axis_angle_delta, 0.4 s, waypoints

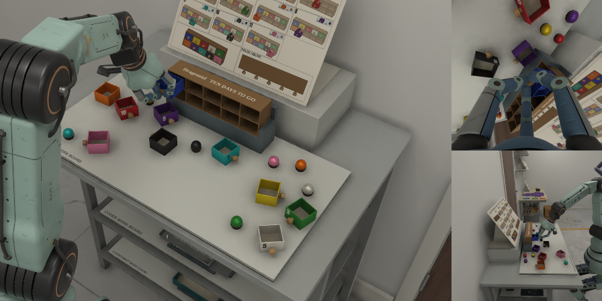R 457 156 925, 46 3 -89, 88 5 46, 6, tips 0 -5 145, 11 5 146, -14 7 146. Base. Camera -250 -589 1732, 57 43 -70, 63 -78 3

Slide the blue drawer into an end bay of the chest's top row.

position: 3.8 0.3 -0.1; rotation: 0.53 -0.38 -0.76 0.4; gripper: 0.0; thumb: 0.0 0.2 -0.1; index: -0.8 -0.2 -0.4; middle: 0.8 -0.2 -0.4
base: 0.0 0.0 0.0
